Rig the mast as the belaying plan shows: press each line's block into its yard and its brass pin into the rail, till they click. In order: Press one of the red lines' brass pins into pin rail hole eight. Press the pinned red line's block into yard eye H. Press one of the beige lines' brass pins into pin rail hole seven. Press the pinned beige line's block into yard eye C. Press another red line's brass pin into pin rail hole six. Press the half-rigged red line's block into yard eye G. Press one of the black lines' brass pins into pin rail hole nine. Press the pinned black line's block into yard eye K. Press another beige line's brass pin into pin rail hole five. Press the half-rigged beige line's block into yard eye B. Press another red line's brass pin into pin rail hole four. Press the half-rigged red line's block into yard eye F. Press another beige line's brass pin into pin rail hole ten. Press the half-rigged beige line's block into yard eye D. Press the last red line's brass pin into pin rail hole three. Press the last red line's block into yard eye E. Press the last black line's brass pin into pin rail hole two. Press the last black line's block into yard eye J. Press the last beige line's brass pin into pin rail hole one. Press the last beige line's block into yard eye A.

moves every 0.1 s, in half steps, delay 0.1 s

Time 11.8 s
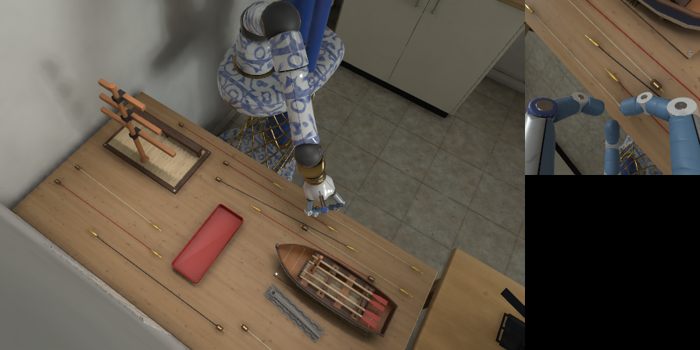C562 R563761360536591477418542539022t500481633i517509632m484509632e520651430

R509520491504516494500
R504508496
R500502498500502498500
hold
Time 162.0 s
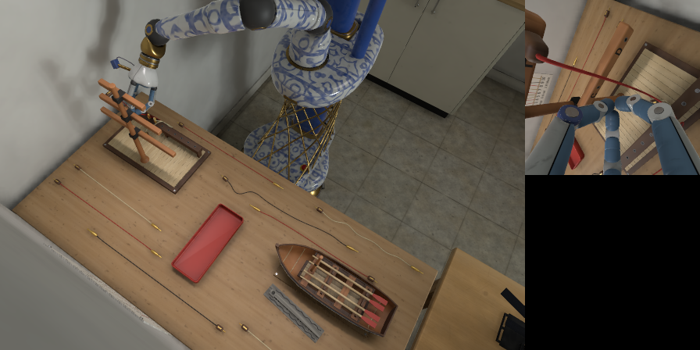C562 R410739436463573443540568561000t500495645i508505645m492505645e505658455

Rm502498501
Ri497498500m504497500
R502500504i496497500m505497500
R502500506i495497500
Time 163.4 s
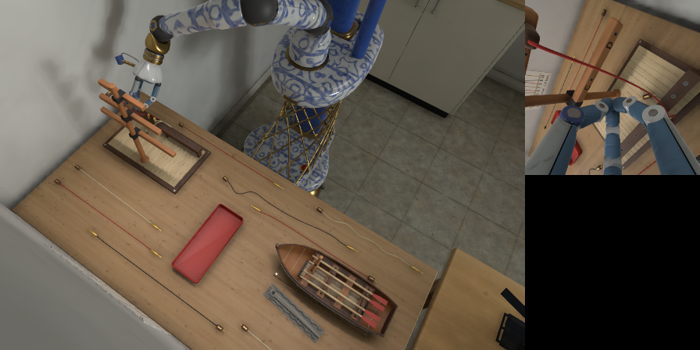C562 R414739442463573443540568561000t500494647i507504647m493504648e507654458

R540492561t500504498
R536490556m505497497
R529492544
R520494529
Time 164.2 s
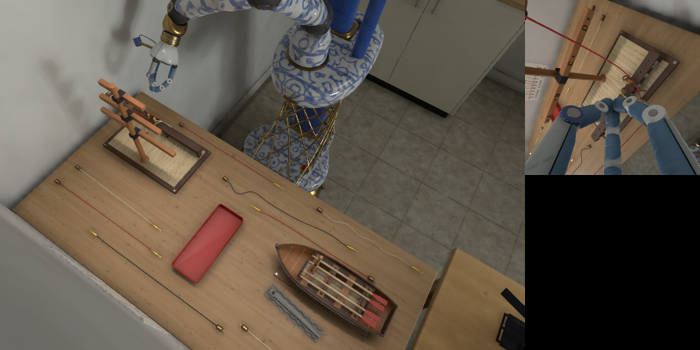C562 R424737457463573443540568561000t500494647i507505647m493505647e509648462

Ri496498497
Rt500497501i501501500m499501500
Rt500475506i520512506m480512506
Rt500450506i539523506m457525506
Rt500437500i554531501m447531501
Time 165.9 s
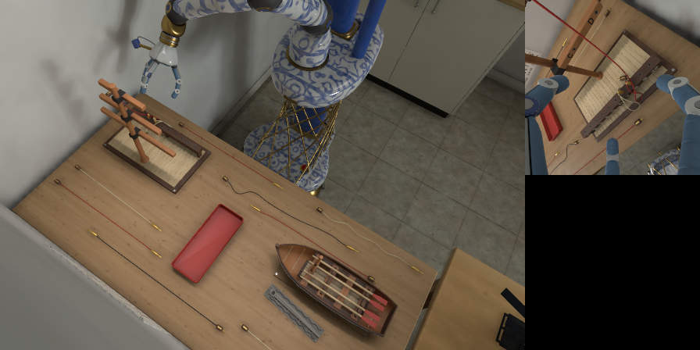C562 R424738457464576445522564574111t500435647i554531647m446531647e510649460

R498506494523466518500t500506500i490495500m509494500
R498504494521464519500t500507500i490494500m510494500
R500504494521464519500t500508499i490494498m510494498
R500506494521464517500t500508500i490494494m510494495
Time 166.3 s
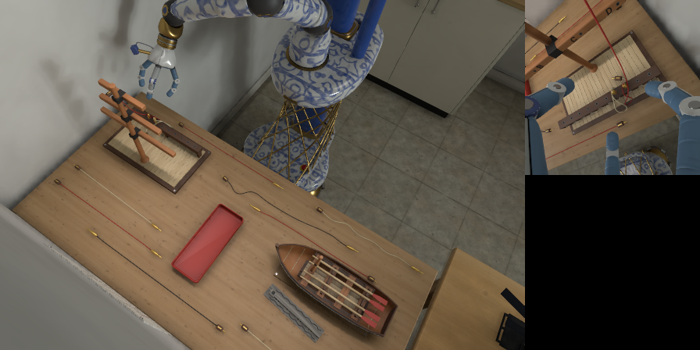C562 R424739455468580449494552585087t500443647i542525647m457525647e510651458

R498506494521464517500t500509500i490494490m510494490e501512486
R498506494521464517500t500508500i489494488m511494488
R498504494521464517500t500511494i490494491m510494491
R500504494519464517500t500512490i491495496m509495496
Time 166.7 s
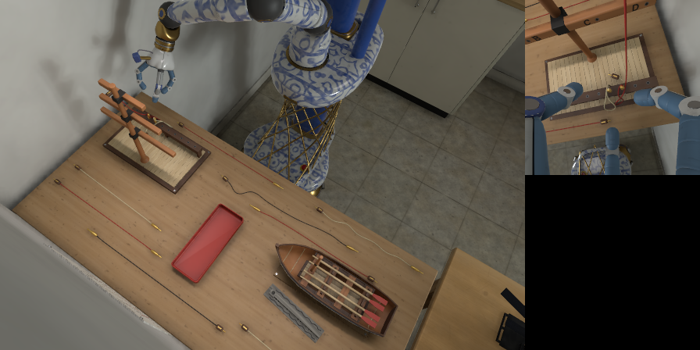C562 R423740454470584454465535587058t500454647i528516635m472516635e511653455

R500504494519464515500t500512488i492495499m508495499
R500506494519462515500t500512491i495497499m505497499e499512490
R498506494519462513500t500509495i495497499m505497499
R498504494519462513500t500506499i496498500m504498500
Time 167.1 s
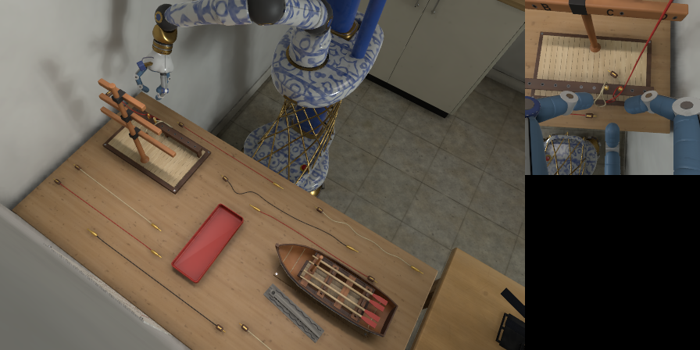C562 R423742453473587458439518577034t500471633i520511632m480511633e511655454

R498504494519462513500t500504500
R498506494519462513500t500504500
R498504494517460513500t500506500
R500504494517460511500t500504499i497498498m503498498e499512492
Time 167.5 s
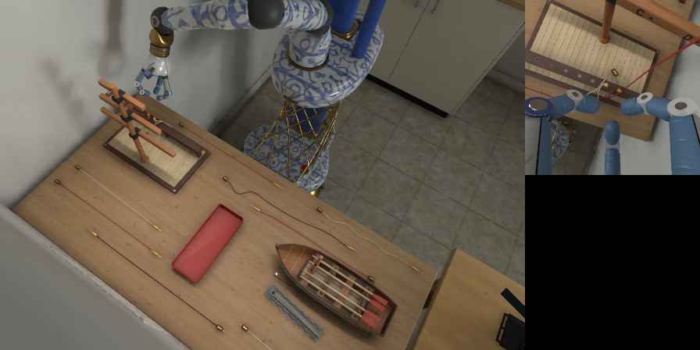C562 R423743452476590463419502559025t500477633i516510633m483510633e510656453

R500504494517460511500t500501500i501500500m500500499
R498506494515464509500t500501500i501500500m499500500
R498504494513468509500m499501501
R500502498511476507500
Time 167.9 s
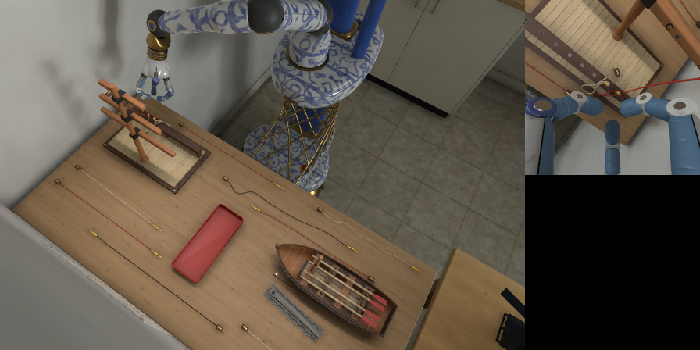C562 R423744451479592467406491534023t500480633i516509632m484509632e510658452

R500502498506484504500t500501500
R500500498504492502500
R498500500
hold
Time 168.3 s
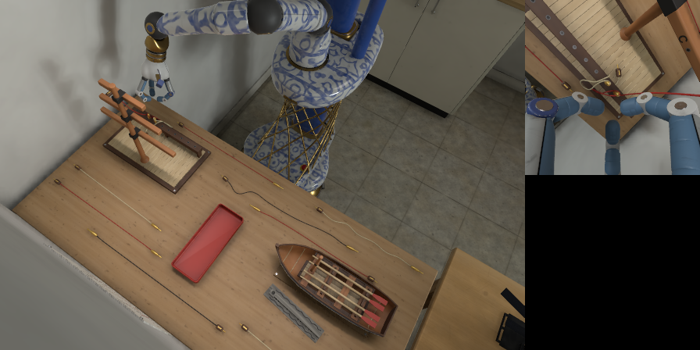C562 R422744450480593470404487523022t500481633i516509632m484510633e510659451

hold
R500500500502494500500
R500500498504488502500
R500502498506482504500
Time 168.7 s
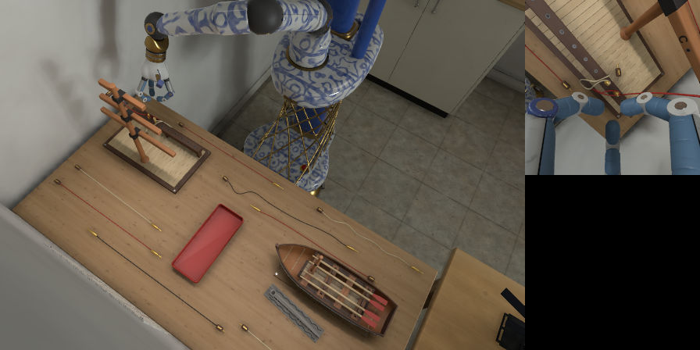C562 R422744450481593470403486520022t500481633i516509632m484510633e510659451

R500504496508474505500e498508494
R500504494513466507500
R498506494514460507500
R498506494514458507500
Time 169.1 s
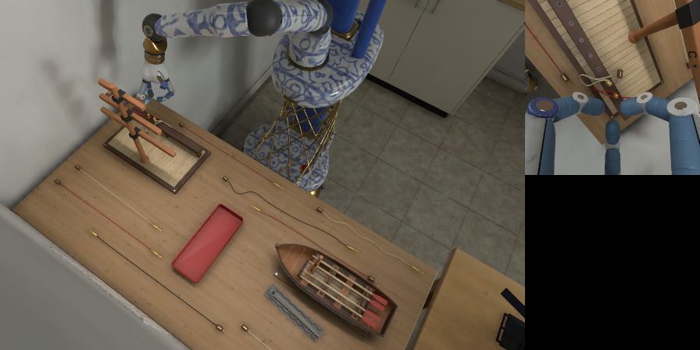C562 R422745449482595473402481499022t500481633i516509632m484510633e509660450

R498504494514458507500
R500504494514458505500
R500506494512458505500e496512496
R498506494512458505500
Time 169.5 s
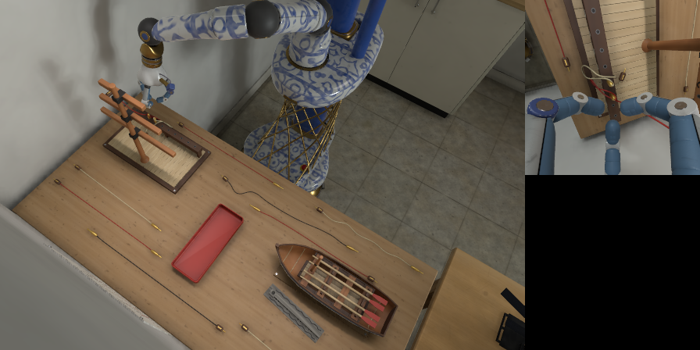C562 R422746448486597478408479467022t500481633i516509632m484510633e508662450

R498506494512458505500
R497504492512456503500
R500504494512456503500
R500504494512456503500
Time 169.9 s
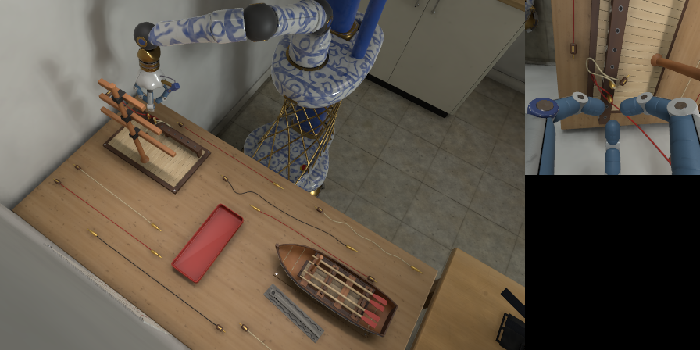C562 R422747447489598483424481438022t500481633i516509632m484510633e506664450

R498504494510458503500e494514496
R498506494510458501500
R498506494510456501500
R498504494510456499500
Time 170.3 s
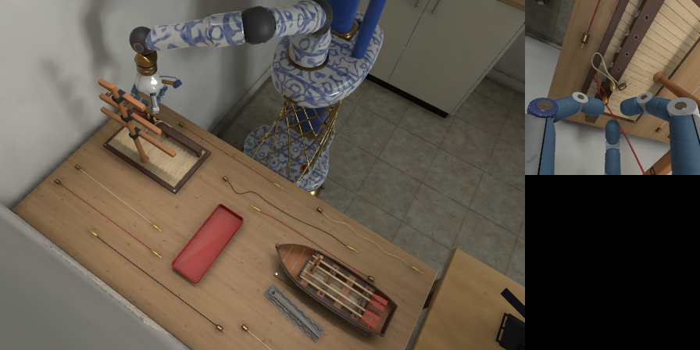C562 R421749446492599488447486416022t500481633i516509632m484510633e505666450

R498504494510456499500
R500506494510458499500
R500506494508458499500
R498506494508456497500
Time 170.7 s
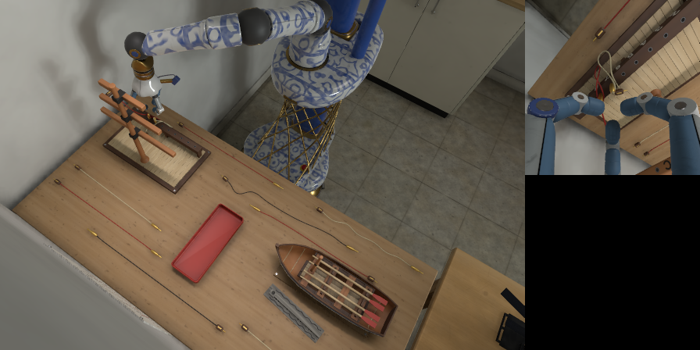C562 R421750445496600494477493403022t500481633i516509632m484510633e503668451

R498506494508456497500e490516499
R498504494506460498500
R500504496506466498500
R500502498504476500500
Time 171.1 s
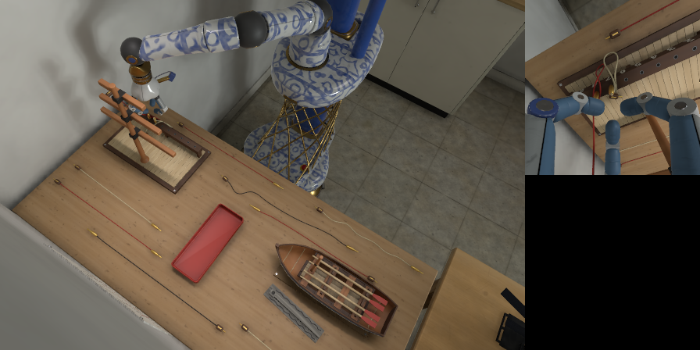C562 R421751444499600498507498400022t500481633i516509632m484510633e500671451

R500502498502486500500
hold
R500500500500498500500
hold
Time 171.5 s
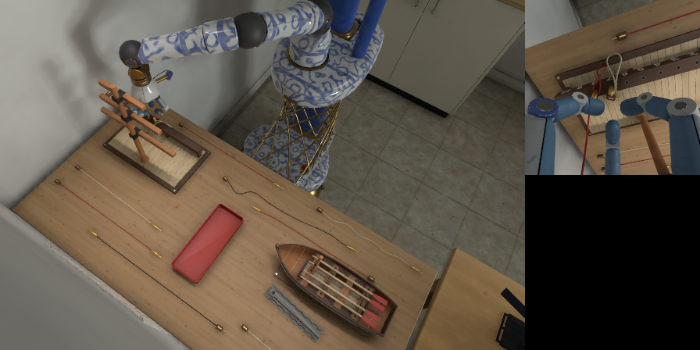C562 R421751444500600500516500401022t500481633i516509632m484510633e500671451

hold
R500510500
R500524502502500500500
R498538502502502500500
